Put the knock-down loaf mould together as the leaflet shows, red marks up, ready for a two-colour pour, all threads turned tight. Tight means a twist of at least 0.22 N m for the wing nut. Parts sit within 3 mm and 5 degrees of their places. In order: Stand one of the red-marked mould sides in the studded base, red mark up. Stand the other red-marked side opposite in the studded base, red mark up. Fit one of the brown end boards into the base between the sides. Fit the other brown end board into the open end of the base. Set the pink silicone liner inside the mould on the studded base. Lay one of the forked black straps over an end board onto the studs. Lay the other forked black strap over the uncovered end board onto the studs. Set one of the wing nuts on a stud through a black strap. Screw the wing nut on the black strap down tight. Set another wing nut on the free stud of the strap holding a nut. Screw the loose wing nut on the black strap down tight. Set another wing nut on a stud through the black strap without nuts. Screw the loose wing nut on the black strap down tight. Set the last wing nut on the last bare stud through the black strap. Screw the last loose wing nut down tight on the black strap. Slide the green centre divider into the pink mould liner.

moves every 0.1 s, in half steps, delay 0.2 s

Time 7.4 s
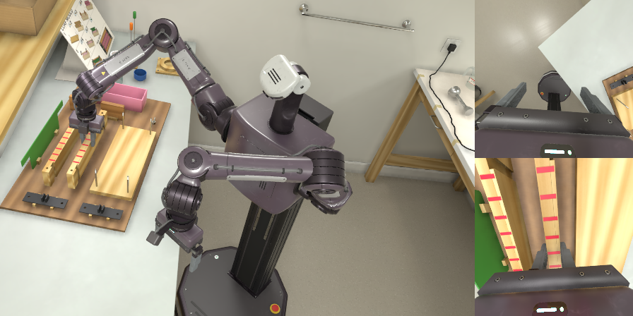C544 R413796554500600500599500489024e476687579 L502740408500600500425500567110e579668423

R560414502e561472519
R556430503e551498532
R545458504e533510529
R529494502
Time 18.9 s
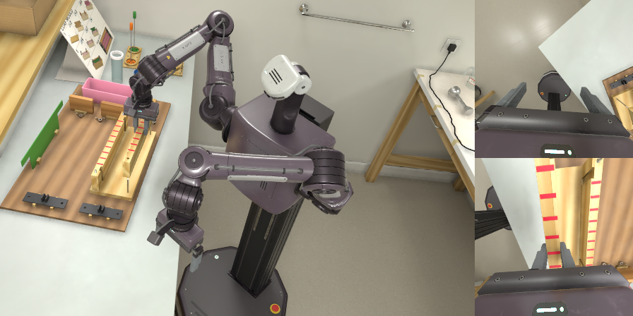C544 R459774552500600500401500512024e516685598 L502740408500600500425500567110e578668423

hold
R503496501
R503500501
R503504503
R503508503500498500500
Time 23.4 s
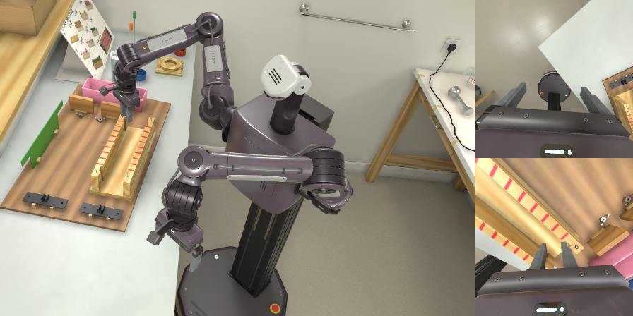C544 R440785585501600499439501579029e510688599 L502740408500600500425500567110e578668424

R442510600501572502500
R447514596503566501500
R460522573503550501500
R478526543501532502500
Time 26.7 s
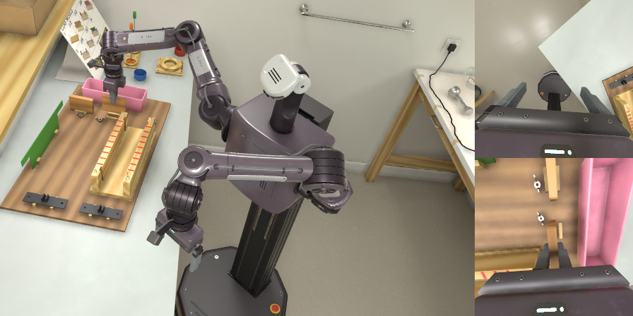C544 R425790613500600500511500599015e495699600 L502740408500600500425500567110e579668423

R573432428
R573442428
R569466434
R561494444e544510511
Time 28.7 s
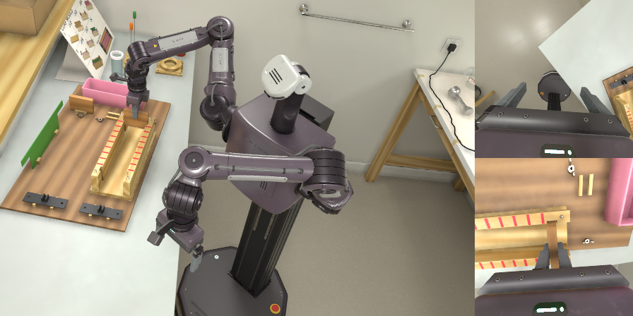C544 R450787588500600500511500599015e519692603 L502740408500600500425500567110e578668423

R504534500
R504520500
R504508500
hold
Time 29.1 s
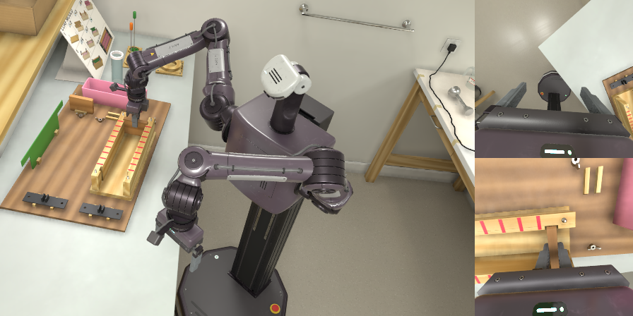C544 R450797588500600500511500599015e516696604 L502740408500600500425500567110e578668423

hold
hold
R502498499500500500513
hold
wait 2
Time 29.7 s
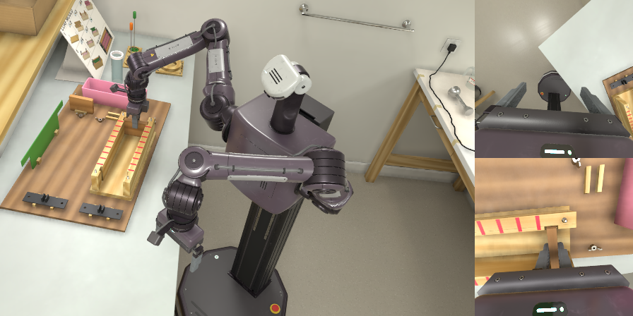C544 R450798588500600500511500599015e516696604 L502740408500600500425500567110e578668423

hold
hold
R503486501e501506502
R503462501
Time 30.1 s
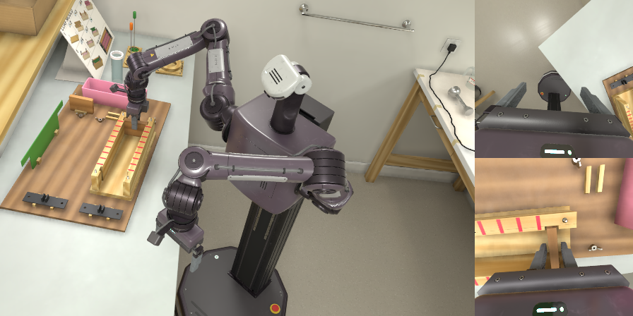C544 R450798588500600500511500599028e515696604 L502740408500600500425500567110e578668423

R499446503
R492444506
R471458518
R440480533
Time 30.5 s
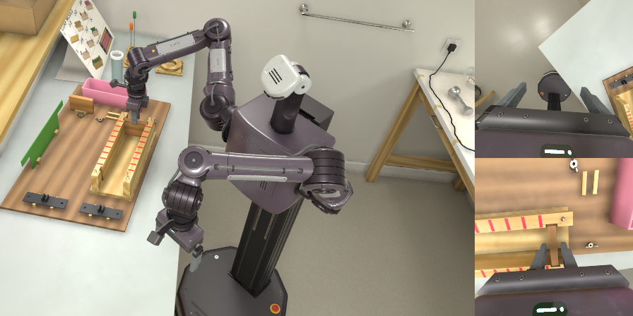C544 R449790588500600500511500599028e518694603 L502740408500600500425500567110e578668423

R417496544
R403502552
R401500553e400504468
R401498553e399508460
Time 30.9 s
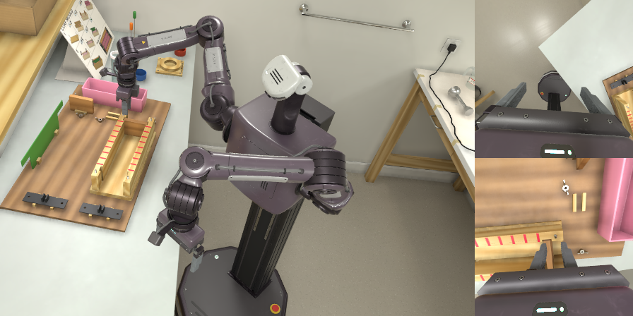C544 R434786596500600500511500599028e503694600 L502740408500600500425500567110e578668424

R411496551
R427498542
R437498535
R444500532
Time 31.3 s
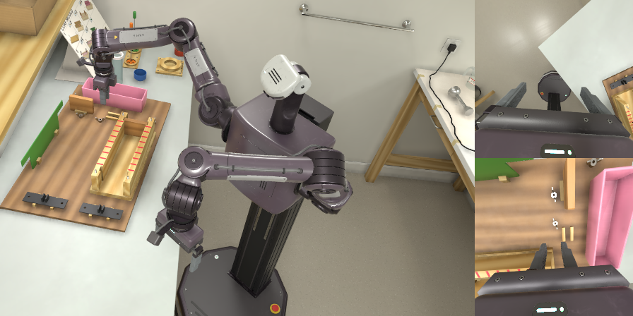C544 R412786607500600500511500599028e482697592 L502740408500600500425500567110e579668423

R459502525503502501500
R470504520
R472504517
R472504517
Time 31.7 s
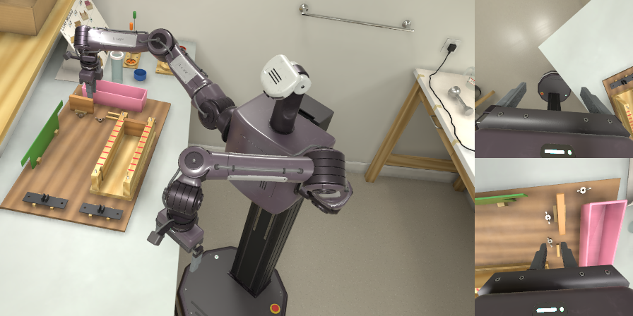C544 R402787613501600500512500599028e472703585 L502740408500600500425500567110e579668423

R472504517
R475510518
R475520518
R480524513
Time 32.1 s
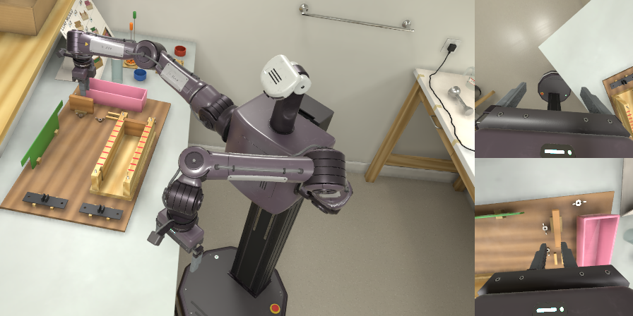C544 R394788617500600500512500599028e463709576 L502740408500600500425500567110e579668423

R494516507
R503506501
hold
hold
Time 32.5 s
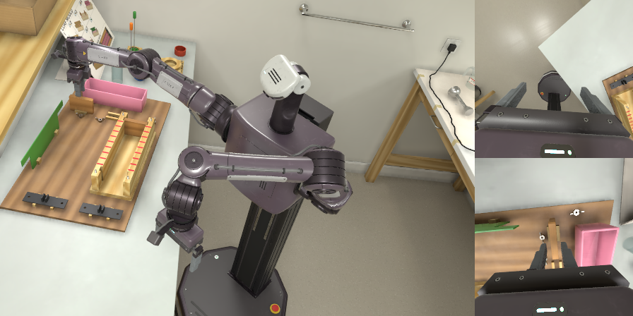C544 R389793620501600501512499599028e460715574 L502740408500600500425500567110e579668423

hold
hold
hold
hold
R510496498
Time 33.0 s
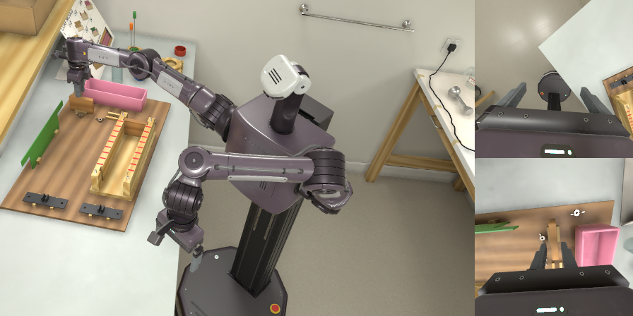C544 R389793620500600501512499599028e460715574 L502740408500600500425500567110e579668423

hold
hold
hold
R508510499498500501500
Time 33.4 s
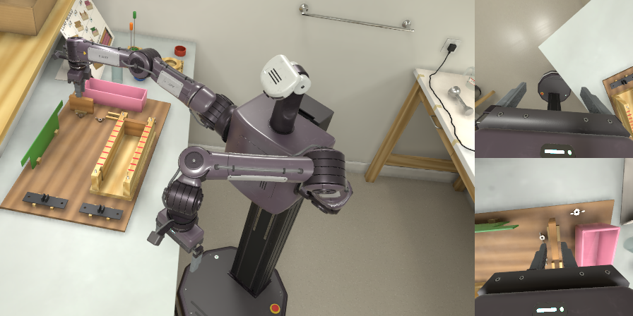C544 R390793620500600501512499599028e460714574 L502740408500600500425500567110e579668423

R511522500
R509530500498500501500
R506532499
R506532499
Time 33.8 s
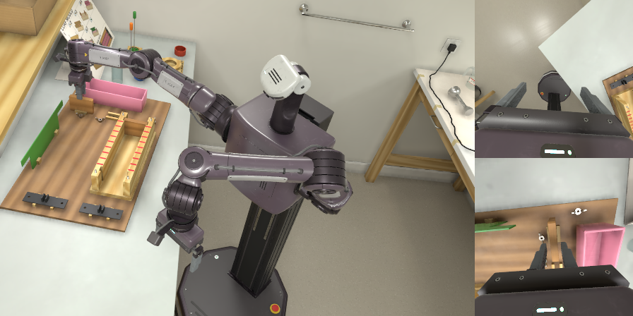C544 R390796620500600500512500599028e460715575 L502740408500600500425500567110e579668423

R505524498
R506512499
hold
hold
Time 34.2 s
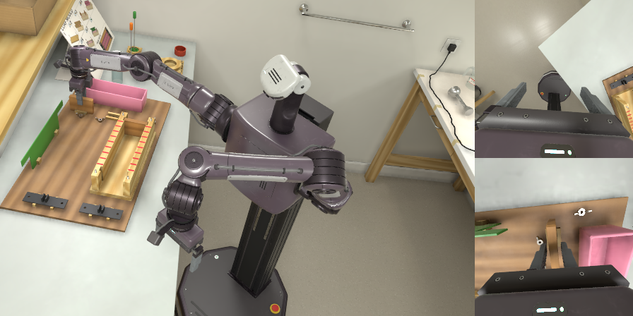C544 R390803620500600499512501599028e460718576 L502740408500600500425500567110e579668423

hold
R506498499500500500472
hold
R505496498
hold
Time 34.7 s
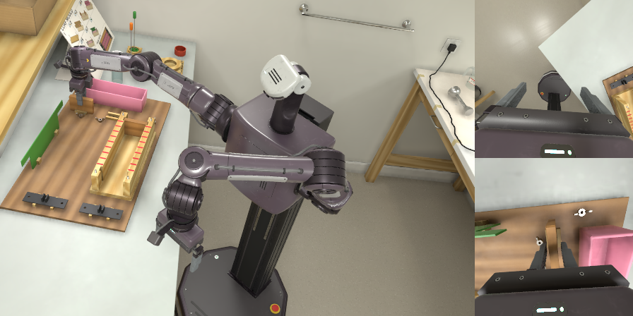C544 R390804620500600499512501599028e460719576 L502740408500600500425500567110e579668423

hold
hold
hold
hold
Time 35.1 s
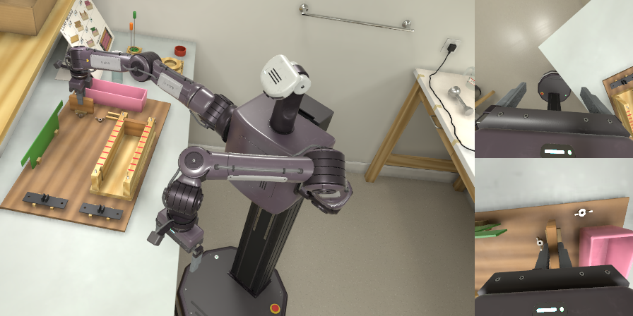C544 R390803620500600499512501599016e460719576 L502740408500600500425500567110e579668423

R508482499
R509458496
R512436484
R521424464
R531426451
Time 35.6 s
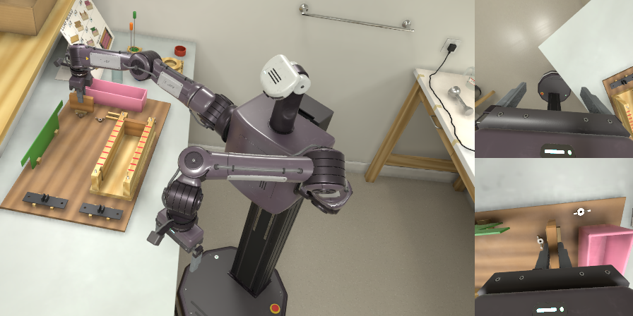C544 R390800620500600499512501599015e460717576 L502740408500600500425500567110e579668423

R535448447
R535470447e536458528
R534480448e540456526
R536480444e541452519
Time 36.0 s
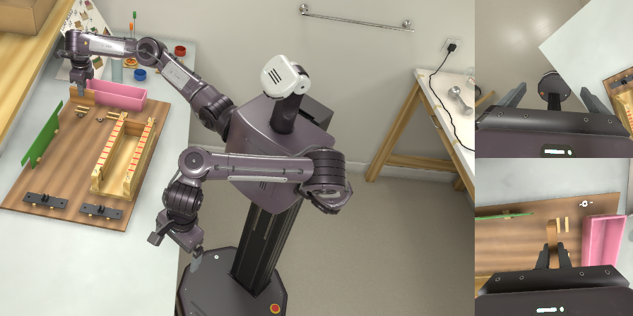C544 R395786610499600500512500599015e466705579 L502740408500600500425500567110e579668423

R546478422e548452520
R554474401
R559472392
R559474392
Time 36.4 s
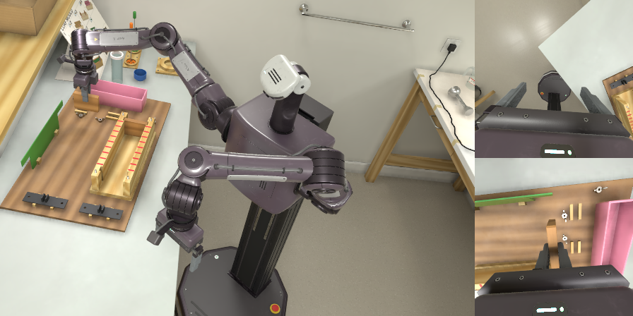C544 R404781594499600500512500599015e480691586 L502740408500600500425500567110e579668423

R556474394e527468497
R556474394e520470491
R557474393e514484496
R557472393e510478487
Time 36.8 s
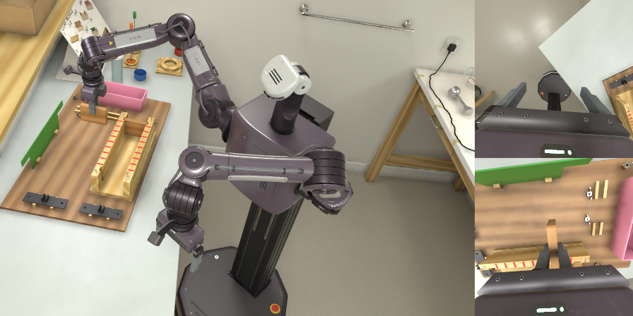C544 R414776573499600500512500599015e487686588 L502740408500600500425500567110e579668423

R557474393e502478484
R557476393499498498500
R557478393e485492481
R556486394e482484471
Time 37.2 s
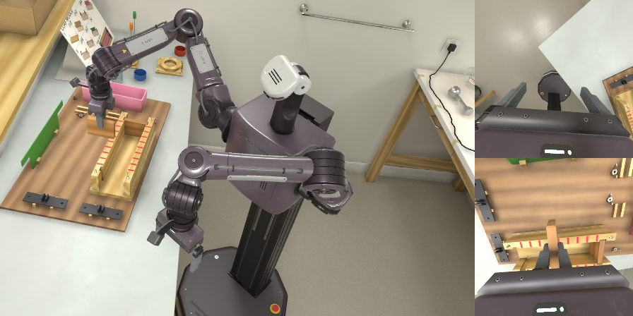C544 R427771550499600500512500599015e491681586 L502740408500600500425500567110e579668424

R554504399e469494470
R549522413
R532538444
R516542473
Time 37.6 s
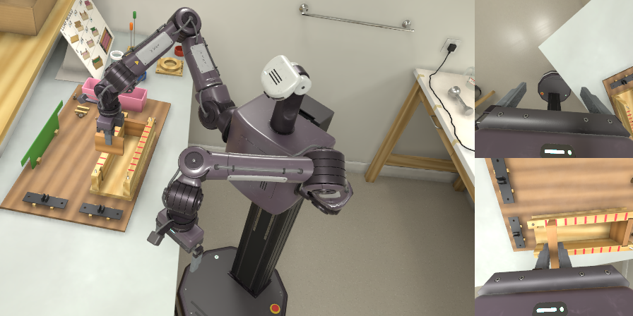C544 R438768527500600500512500599015e487679582 L502740408500600500425500567110e578668424

R507528490
R504512498
R504502500
hold
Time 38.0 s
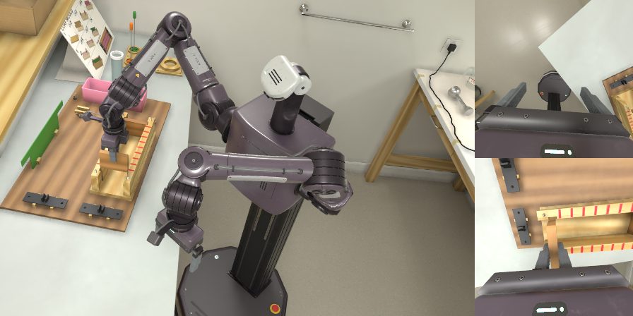C544 R442776519500600500512500599015e481683580 L502740408500600500425500567110e579668424

hold
hold
hold
hold
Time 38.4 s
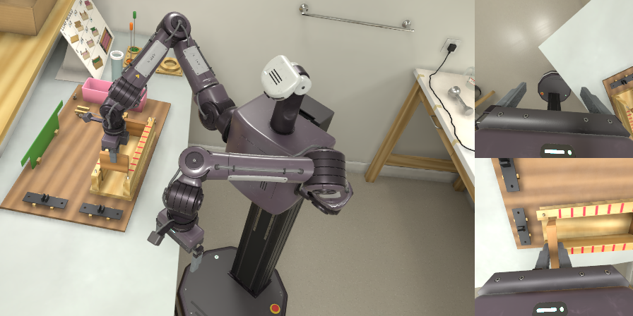C544 R443777518500600500511500599015e480683580 L502740408500600500425500567110e579668424

R501498502
R501498502
hold
R503498501
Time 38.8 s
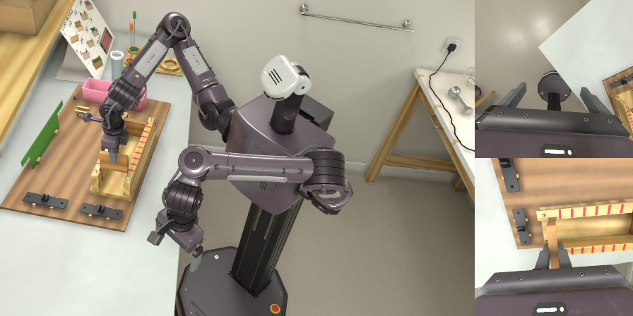C544 R442777519500600500511500599015e480683580 L502740408500600500425500567110e579668424

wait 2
R503506501
R503516501
R503522501
R503524501
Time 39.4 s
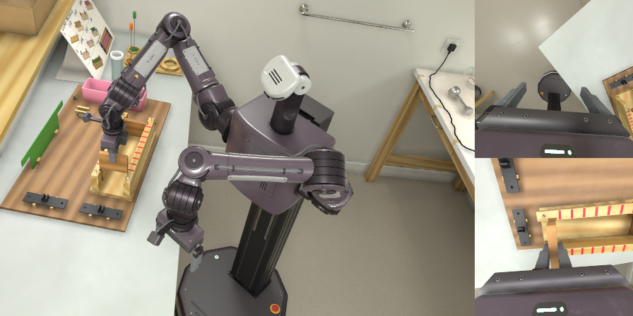C544 R442778519500600500511500599015e480683579 L502740408500600500425500567110e579668424

R503534501
R504550500
R503556501
R503552501
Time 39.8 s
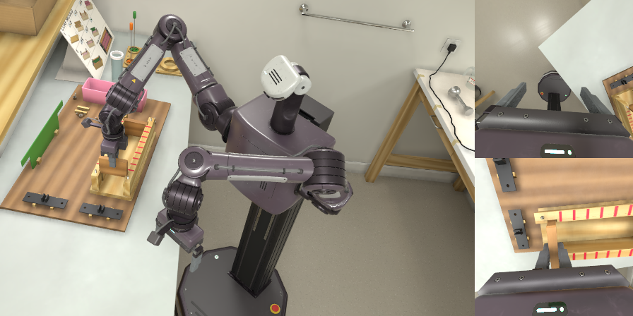C544 R442784519500600500511500599015e477686579 L502740408500600500425500567110e579668424

R503540501
R503526501
R504512500
R504502500501500502500
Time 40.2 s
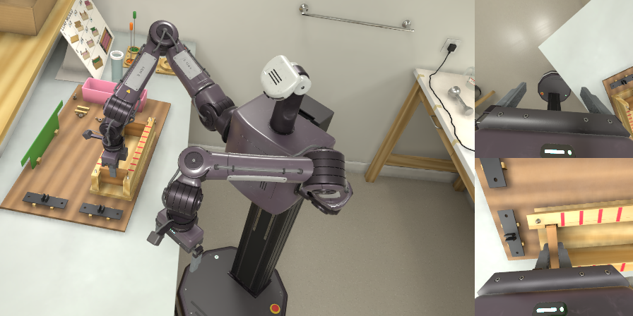C544 R442796519500600500511500599015e472691578 L502740408500600500425500567110e579668424

hold
hold
R503498501500500500529
hold
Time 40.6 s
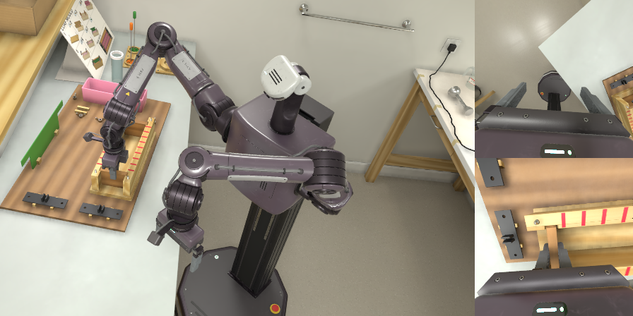C544 R442798519500600500511500599015e471692578 L502740408500600500425500567110e579668424

hold
hold
hold
hold
hold
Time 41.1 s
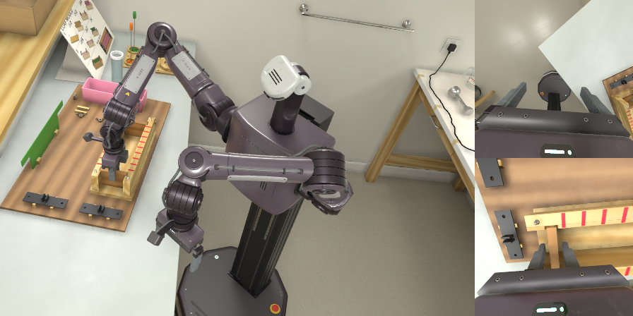C544 R442798519500600500511500599040e471692578 L502740408500600500425500567110e579668424

R503482501
R503458501
R501444513e528468505
R499442533
